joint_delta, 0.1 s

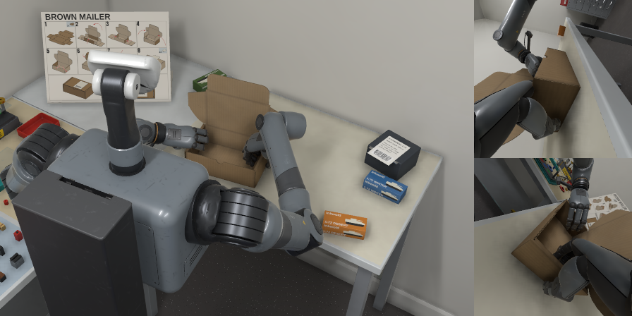R joints 36 21 -31 84 57 -74 -60, 620 -52 825, 25 -7 -96, -3 100 -8, 33, tips 17 26 123, 26 75 125, 6 74 124, -15 71 121. L joints 8 42 -25 106 73 -30 -78, 602 156 825, 69 -15 -70, -12 94 -32, 7, tips 16 -36 122, 24 -57 123, 6 -61 124, -14 -66 122. Torso joints 649. Base. Camera -616 -522 2035, 68 30 -67, 43 -90 2

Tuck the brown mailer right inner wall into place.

R506499506483511495496495t500502500i500495500m500497500r500498500 L495496496491519517458493t501489496i500502499m500503498r500504499 B500500500
